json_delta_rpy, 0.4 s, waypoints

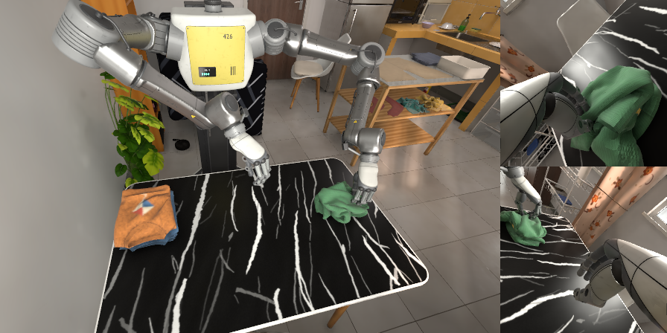R 579 53 933, 7 5 -100, 81 57 8, 24, tips 15 31 134, 25 71 136, 6 71 135, -11 71 131. L 619 447 777, -1 -1 -100, -94 34 0, 16, tips 16 -34 134, 24 -66 135, 7 -67 135, -11 -62 131. Base. Camera 1094 -113 1461, -71 20 -67, 23 97 4

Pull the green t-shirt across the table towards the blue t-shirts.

{"right": {"position": {"x": 0.1, "y": 0.0, "z": 0.0}, "thumb": {"thumb_x": -0.3, "thumb_y": 0.1, "thumb_z": 0.0}, "middle": {"middle_x": 0.4, "middle_y": 0.3, "middle_z": 0.1}, "ring": {"ring_x": 0.0, "ring_y": -0.1, "ring_z": -0.1}}, "left": {"position": {"x": 0.1, "y": 0.0, "z": -0.1}, "grip": 0.00, "thumb": {"thumb_x": 6.0, "thumb_y": -43.3, "thumb_z": -22.4}, "index": {"index_x": -2.3, "index_y": 24.5, "index_z": -10.4}, "middle": {"middle_x": -1.0, "middle_y": 13.8, "middle_z": -6.3}, "ring": {"ring_x": 0.0, "ring_y": 1.0, "ring_z": 0.0}}}
